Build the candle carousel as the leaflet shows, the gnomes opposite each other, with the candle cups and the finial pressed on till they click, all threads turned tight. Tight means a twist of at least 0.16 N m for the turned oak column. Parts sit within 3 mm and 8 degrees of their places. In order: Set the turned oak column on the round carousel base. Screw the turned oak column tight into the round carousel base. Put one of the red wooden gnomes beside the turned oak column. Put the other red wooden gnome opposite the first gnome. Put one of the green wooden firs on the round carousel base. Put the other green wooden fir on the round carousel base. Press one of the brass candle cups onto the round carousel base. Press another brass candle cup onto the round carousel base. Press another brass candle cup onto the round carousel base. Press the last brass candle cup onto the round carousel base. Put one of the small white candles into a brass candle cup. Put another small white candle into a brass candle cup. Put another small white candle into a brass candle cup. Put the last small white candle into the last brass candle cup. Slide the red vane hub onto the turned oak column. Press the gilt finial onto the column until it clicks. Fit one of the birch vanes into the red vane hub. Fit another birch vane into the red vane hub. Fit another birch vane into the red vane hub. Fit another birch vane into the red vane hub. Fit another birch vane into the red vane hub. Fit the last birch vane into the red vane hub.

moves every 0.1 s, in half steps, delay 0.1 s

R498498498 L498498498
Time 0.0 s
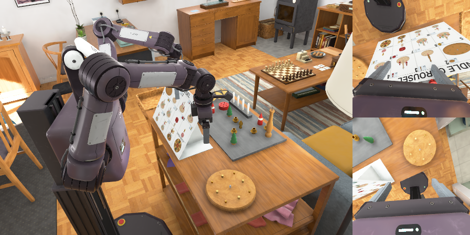C535 R516649437500600500503500400110e455559381 L489654526500600500497500600110e414573537

R491498488500502500500
R480500473500508500500
R467500458500514500500
R453498442500518500500e483492438
R445498432502522500500e489498417
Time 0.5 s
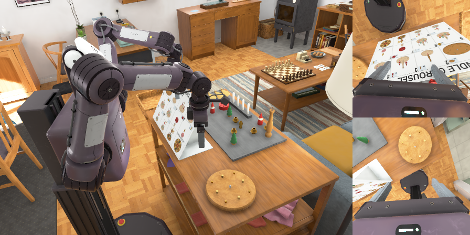C535 R511649430500600500495500400110e452558376 L489654526500600500497500600110e414573537

R442498426500524500500e495508405
R441498424498524500500e500520402
R441500424498524500500e502530400
R439500423500524500500e500538400
R439500423500524502500e498546402
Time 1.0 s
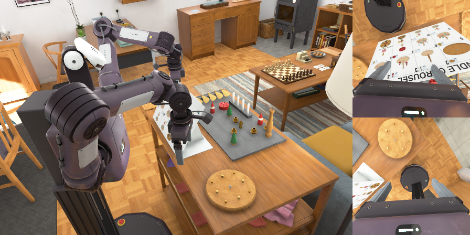C535 R495649410501600500473501404110e450562349 L489654526500600500497500600110e414573537

R442500426498522502500e498552413
R447500433498520500500e491548428
R456498446498518500500e481534447
R467498460498514502500
R479500476498508502500
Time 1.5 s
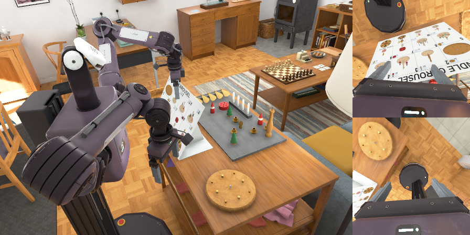C535 R481649392501600500455501411110e446574325 L489653526500600500497500600110e414573537

hold
hold
hold
hold
R496498499
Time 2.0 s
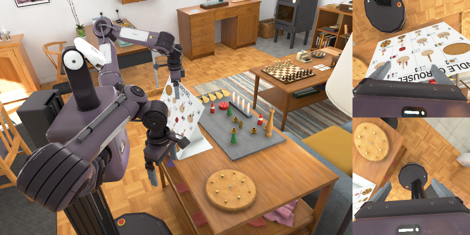C535 R480649391500600500453500412110e444576323 L489654526500600500497500600110e414573537

R495496497
hold
hold
L499496496
L506484491
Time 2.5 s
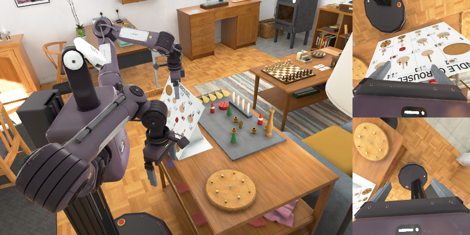C535 R479649390500600500453500412110e444576322 L489653526500600500497500600110e414573537

L517470482
L535470464
L551478449
L561488440e570488481
R498500498 L565496438e578496484
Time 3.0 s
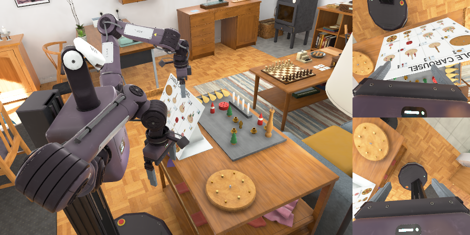C535 R479649390500600500453500412110e444576322 L499647517500600500497500600110e422569533

L564498436e580502483
L564498436e579504479
L565500438e578504472
L563502438e585520478
L558510443e590540491
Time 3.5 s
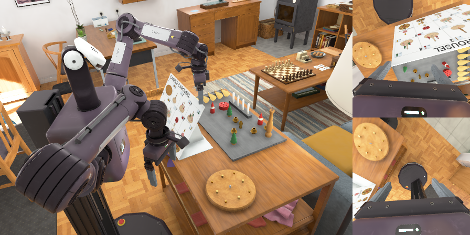C535 R479649390500600500453500412110e444576322 L518647499499600500497500600110e444568526

L549518453e585552499
L532524469e561542500
L517526482e533526499
L505516493e514512499
Le506504499
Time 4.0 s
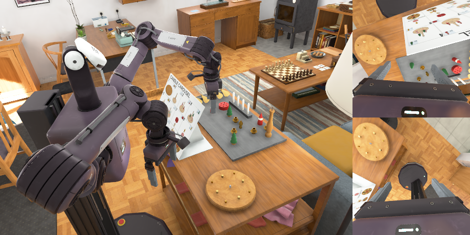C535 R479649390500600500453500412110e444576322 L528653489500600500497500600110e462579525

hold
hold
hold
hold
L496498501
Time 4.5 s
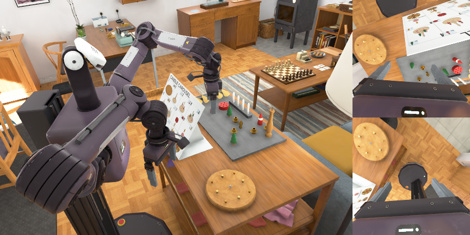C535 R479649390500600500453500412110e444576322 L528654489500600500497500600110e462579525

hold
hold
L496498499
hold
L498498500
R498496500 L498496500
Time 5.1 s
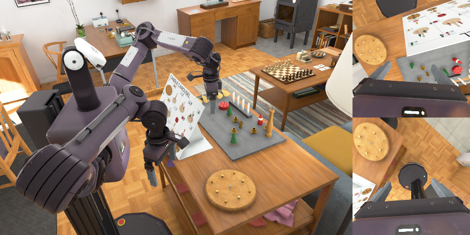C535 R479649390500600500453500412110e444576322 L527653489500600500497500600110e462579526

R498488500e502488502 L498488500e504490497
R498476500e502474500 L498476500e504476497
R498466500e502464500 L498464500e504466497
R496456499e502460502 L496456499e503460495
R496450499e500458502 L498450498e503458493
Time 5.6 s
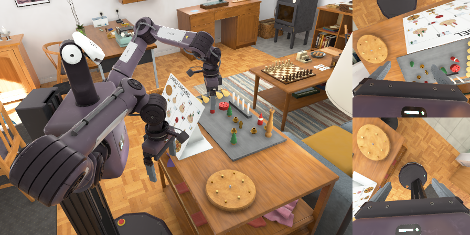C535 R479643390500600500453500412110e443571322 L528647489500600500497500600110e462574525

R498452500e500458502 L498452500e503458495
R498458500e503458504 L498456500e504460497
R498460500e502460502 L498460500e504460497
R498462500e504462501 L498464498e504462497
R498462498e502462502 L496462499e504464497
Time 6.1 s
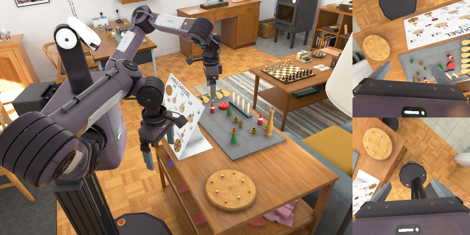C535 R479630390500600500453500412110e443560323 L528635489500600500497500600110e462562525

R496464499e502462502 L496462501e504464499
R496462501e502460502 L498460500e504462497
R498460500e502460502 L498460498e505462497
R498460500e502460502 L498460498e505462497
R498462500e504462501 L498462500e504462497
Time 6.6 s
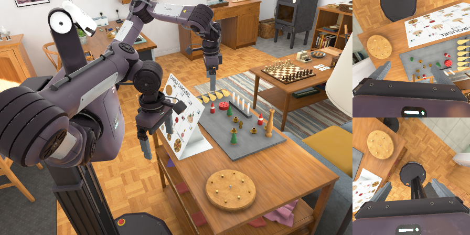C535 R479619390500600500453500412110e443549323 L528624489500600500497500600110e462552525

R498462500e504462501 L498462500e504462497
R498462500e502462502 L496462501e504462497
R496462499e502462502 L496462501e504464499
R496464499e504462499 L496464501e506464499
R498470500e506462499 L498470498e506466501
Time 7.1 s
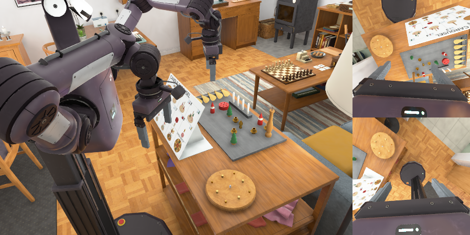C535 R479609390500600500453500412110e443538322 L528613489500600500497500600110e462541525

R498482500e506472501 L498480498e506476499
R498492500 L498492500
hold
hold
hold
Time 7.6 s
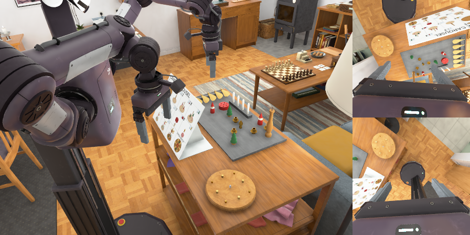C535 R479606390500600500453500412110e444533322 L528610489500600500497500600110e462536526

hold
B500500499
B500502491
B501505478
B502509464
B502512452
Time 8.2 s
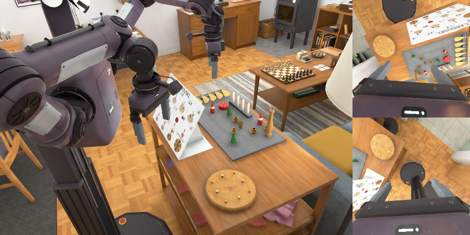C535 R478606388500600500449500414110e440533322 L530610485500600500501500600110e465536525

B502515442
B503516435
B503517431
B503517429
B503516432
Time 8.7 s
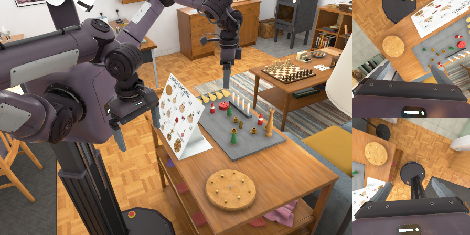C535 R468606381500600500430500429110e417533325 L542610462500600500525500597110e487536517

B503515437
B503513445
B502511455
B501508469
B501504483
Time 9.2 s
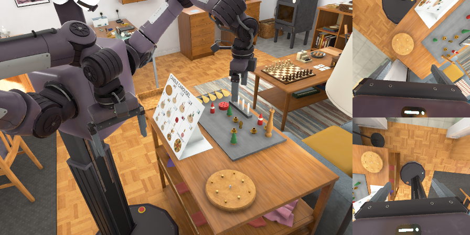C535 R458606376500600500416500445110e394533333 L547610439500600500545500589110e506536503

hold
hold
hold
hold
hold
hold
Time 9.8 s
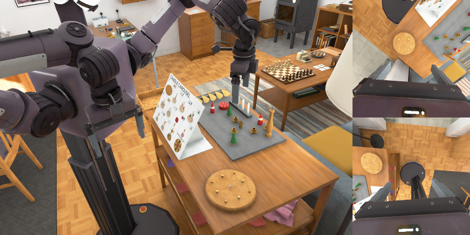C535 R457606375500600500415500447110e392533334 L548610437500600500547500588110e509536501

L498498502
L504496507500498498500
L509492514498496498500
L513488522498494498500
L518484529497492496500
L524480536495490495500e488494521
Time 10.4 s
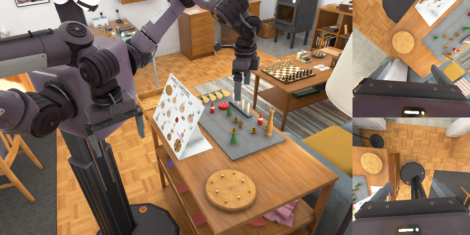C535 R457606375500600500415500447110e392533334 L550609440501600499544501590110e508536504

L527476543493488495500e483492526
L529474551493486495500e484496530
L533474559492484493500e483498534
L534472564491484494500e480500539
L531472571489482494500e478504543
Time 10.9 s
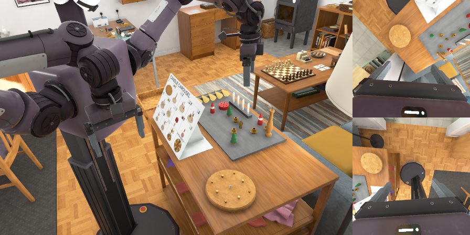C535 R457606375500600500415500447110e392533334 L558602453506600493533505594110e503535513

L531474579487482495500e477508548
L530478584487482495500e476512550
L526484586485480497500e474516550
L521490590483480497500e474522552
L516496589481480498500e473530555
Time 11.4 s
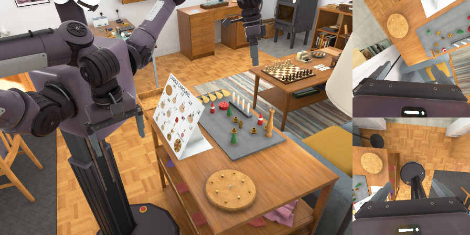C535 R457606376500600500415500447110e392533334 L568596475512597481516517597110e496538528

L514504585479480498500e475536554
L511516582478482501500e478544552
L507526574478484501500e479550547
L505538562476486501500e483556544
L502546549474490503500e490562539
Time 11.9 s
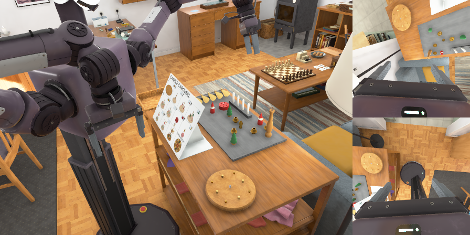C535 R457606376500600500415500447110e392533334 L572600498518591463499538593110e488550544

L501556533474492503500e498566531
L501564514475496505500e499574527
L501566494473500506500e510574516
L501568475473504506500e516576509
L501568455475506505500e523576501
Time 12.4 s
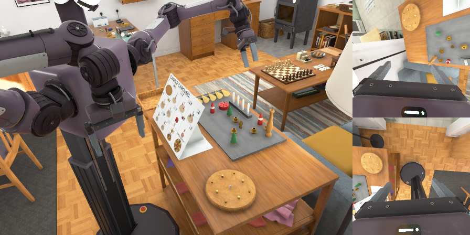C535 R457606376500600500415500447110e392533334 L574616506516579441492560579110e488569553

L501566436478510504500e531572490
L501560418480516502500e539568482
L500552402480518502500e547564470
L501536387482522500500e553552458
L496536382487524499500e555542452
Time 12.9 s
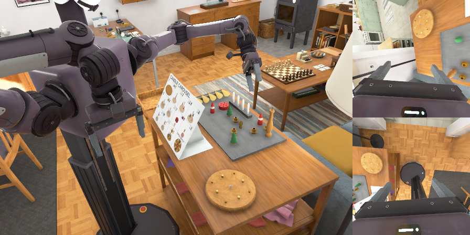C535 R457606376500600500415500447110e392533334 L576634486505565424498576565110e497588549

L496530380493524495500e558534445
L494530383499524494500e559522439
L492524383503526493500e561502432
L491514389506526491500e557492429
L491506398509526486500e553482430
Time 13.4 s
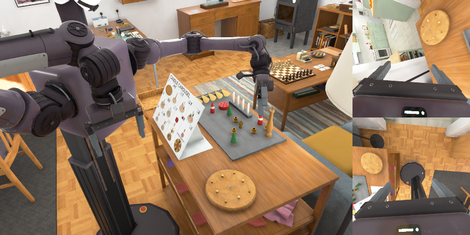C535 R457606376500600500415500447110e392533334 L575643453487561421516579559110e512595533

L493504409513526483500e546472427
L497502425519524482500e542460426
L502500442522520479500e531456432
L512496459524518477500e525452434
L518490470523518475500e522446438
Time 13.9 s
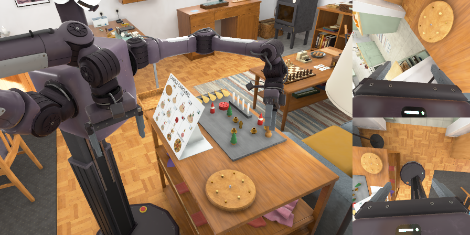C535 R457606375500600500415500447110e392533334 L575645430481574435542566563110e523587514

L525482481525514474500e514444438
L531474490525512472500e508442439
L536466499524512470500e501438447
L542458506526508470500e497438446
L544450513524506470500e492440453
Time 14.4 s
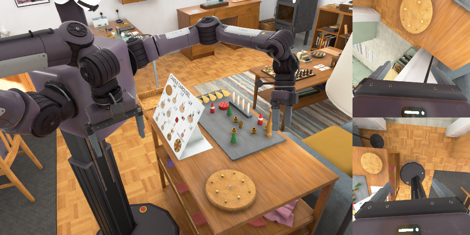C535 R457606375500600500415500447110e392533334 L584639425494590457565536567110e526571500

L543452528523504475500e490450461
L537466558523496483500e491462475
L525486591523488493500e491474496
L512504616521484504500e494486509
L501514624519480510500e497498515
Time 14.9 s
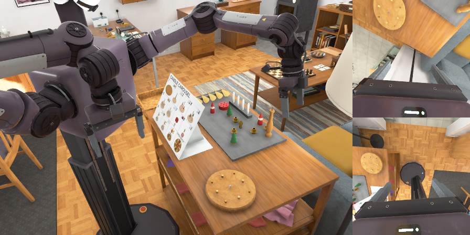C535 R457606375500600500415500447110e392533334 L595630438512597479568507573110e523558494

L493514616515480511500e497498515
L488512601514482509500e497496513
L487508584512484510500e498500509
L484506571510486508500e501500504
L486504558508488507500
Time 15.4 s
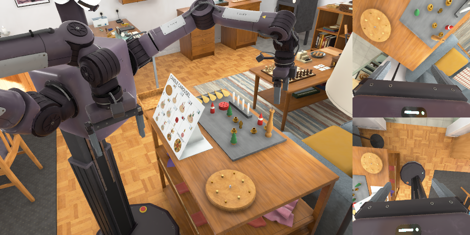C535 R457605376500600500415500447110e392533334 L594633468504600494554502584110e522556501

L487502546507492505500
L490500533505494503500
L492500520503496504500
L494498509
hold
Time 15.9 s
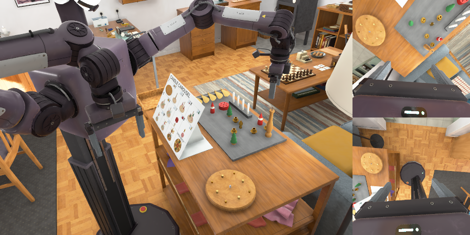C535 R457606376500600500415500447110e392533334 L592634479500600500547500588110e521556503

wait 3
L496498499
L495498497
L493498497
hold
hold
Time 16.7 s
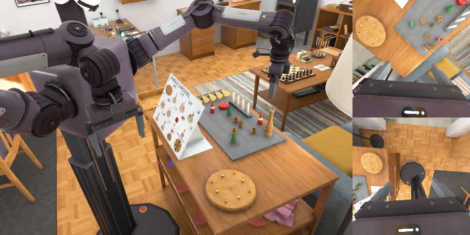C535 R457606376500600500415500447110e392533334 L592634479500600500547500588110e521556504

L498496500500500498460
L500494512499500496460
L503498526496498493460
L508520539494498489460
L510546547493500487460
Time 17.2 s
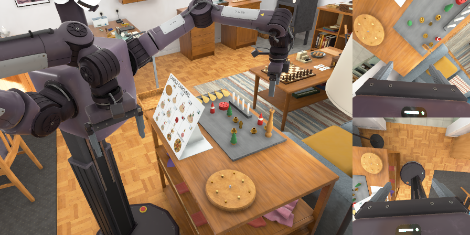C535 R457606375500600500415500447110e392533334 L593634482503600499547500588090e520556508

L511562551493500485468e491550565
L513566551490500484500e490564568
L513568552490500484500e484566562
L513566551492500483500e484562550
L512560547493500485500e482550541
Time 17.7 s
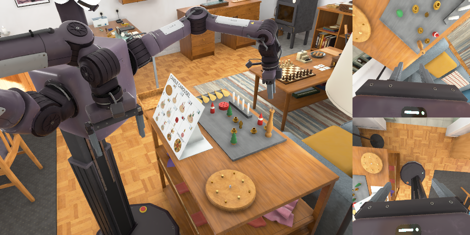C535 R457606376500600500415500447110e392533334 L597651496516598491547501588044e516570527

L508550539493500487500e482538532
L506538529496500489500
L504528522496500493500
L500514512
L498502502500500498500
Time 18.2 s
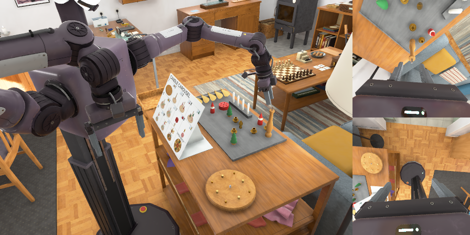C535 R457606376500600500415500447110e392533334 L600665506526595486547500588044e511579535

hold
hold
L499510496
L505528493
L510542490
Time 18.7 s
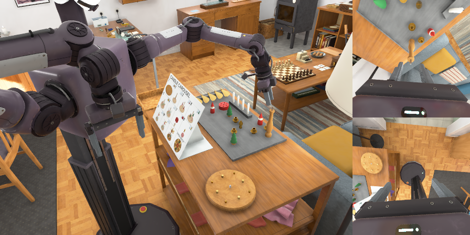C535 R457606376500600500415500447110e392533334 L600666506527595486547500588044e511580535

L512550489
L510548490
L507538492500500498500
L503526495
L502514498
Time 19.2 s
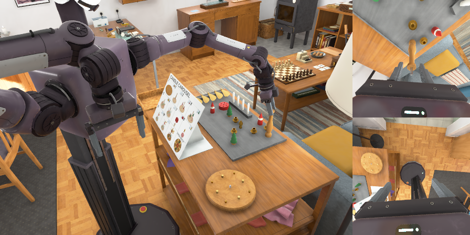C535 R457606376500600500415500447110e392533334 L604679504527595486547500588044e516584529

L500504498
hold
hold
L498498498500500500460
L498498498500500500460
L496496499500500500460
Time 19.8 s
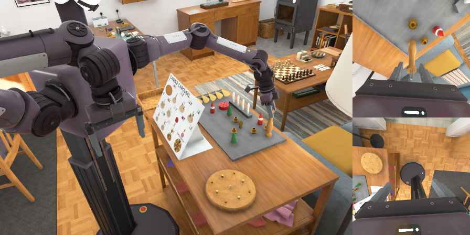C535 R457606376500600500415500447110e392533334 L605682504527595485547500588044e517585528

hold
L496498501500500500460
L498498500500500500472
hold
hold
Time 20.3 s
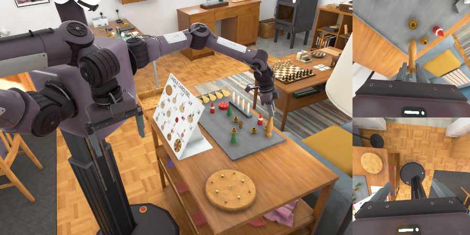C535 R457606376500600500415500447110e392533334 L605682504527595485547501588023e517585528

hold
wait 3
L496482499
L495464497
L486448482500502500500
L472444463500504500500e489474515
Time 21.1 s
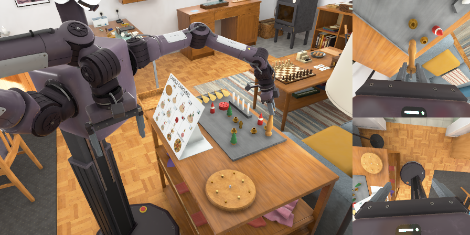C535 R457606376500600500415500447110e392533334 L605678504527595485547500588023e516584529

L456458438502506500500e490478512
L442478418500508500500e492490510
L438492409500508500500e495498507
L438498409500508500500e502498498
L436500409498508500500e506494491
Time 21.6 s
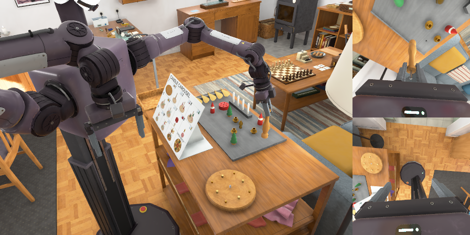C535 R457606376500600500415500447110e392533334 L592669486527595484552500585023e513580533

L436498409498508500500
L436498409500508500500
L436500409500508500500
L436500409500508500500
L436500409500508500500
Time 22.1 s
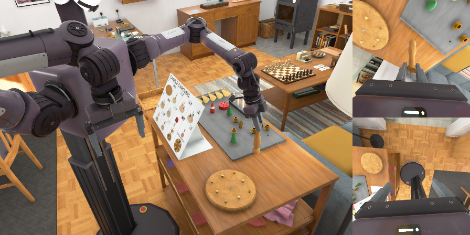C535 R457605376500600500415500447110e392533334 L575670460526595482558500581023e515579529

L436500409500508502500e528490449
L436500409498508502500e529490443
L436498409498508500500e527496441
L437500411500508500500e527496431
L442498418500508500500
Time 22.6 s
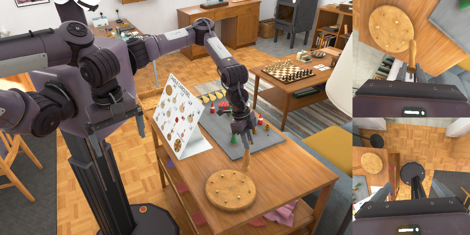C535 R457606375500600500415500447110e392533334 L558671435523595480564500577023e523578516

L448498427500506500500
L458500443500504500500
L471500461500504500500
L486498480
hold
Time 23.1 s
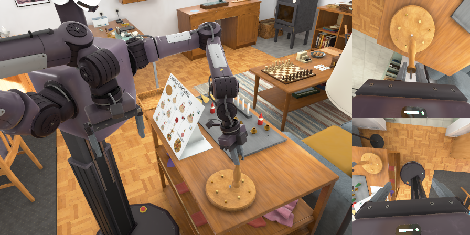C535 R457606375500600500415500447110e392533334 L546671417522595479568500573023e527578501

hold
hold
hold
L498498502
L501498504
hold
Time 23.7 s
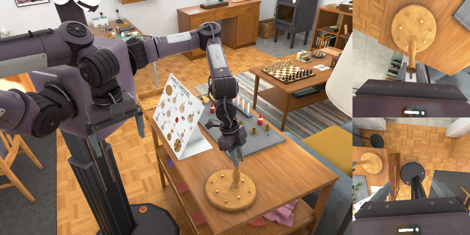C535 R457606375500600500415500447110e392533334 L545671416522595479568500573023e527578500

hold
hold
L489502508
L481504516
L478508521
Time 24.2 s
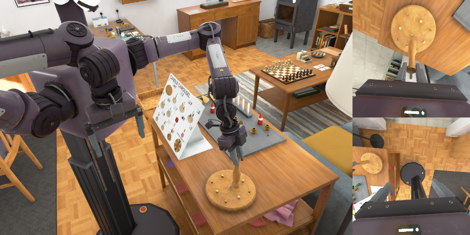C535 R457606375500600500415500447110e392533334 L545671417522595479568500573023e527578501

L479508519
L486508513
L491508506
L495508503
L498508500e502498491
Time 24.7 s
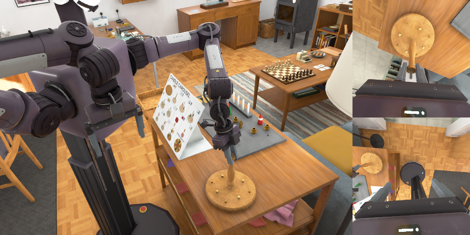C535 R457606375500600500415500447110e392533334 L541674421522595479568500573023e526580504

L498508500
L498506500
L498504502
hold
hold
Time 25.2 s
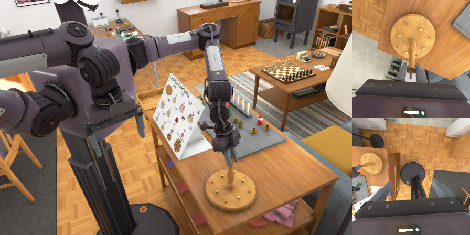C535 R457606375500600500415500447110e392533334 L541676421522595479569500573023e527580504

L498498500
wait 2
L498500500
L498502500500500498510
L498502500500500498508
hold
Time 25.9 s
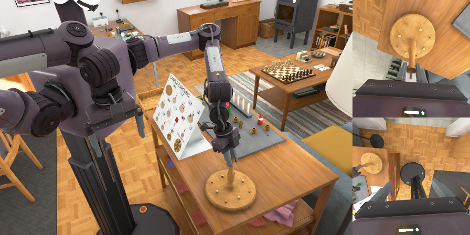C535 R457606375500600500415500447110e392533334 L541677421523595479568500573023e527580504

hold
L498498502500500502500
L496498503508500509500
L497498505513500514500
L495500505518500519500
